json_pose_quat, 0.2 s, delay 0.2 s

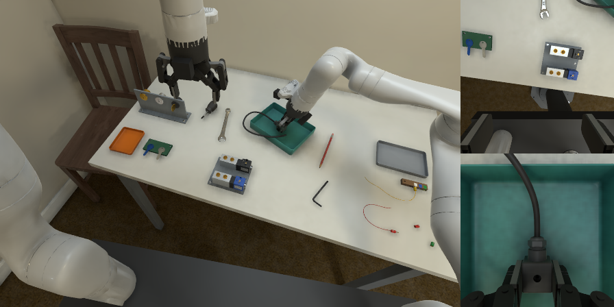R 661 -77 815, 16 24 -96, 82 -57 0, 27. L 429 166 1120, 0 0 -100, 0 -100 0, 85. Camera 16 13 1496, 57 10 -81, 17 -98 0
{"right": {"position": [0.661, -0.077, 0.815], "rotation": [0.068, -0.876, -0.461, -0.129], "gripper": 0.027}, "left": {"position": [0.429, 0.166, 1.120], "rotation": [0.000, -1.000, 0.000, 0.000], "gripper": 0.085}}

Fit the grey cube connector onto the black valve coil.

{"right": {"position": [0.661, -0.077, 0.840], "gripper": 0.013}, "left": {"position": [0.429, 0.169, 1.120]}}
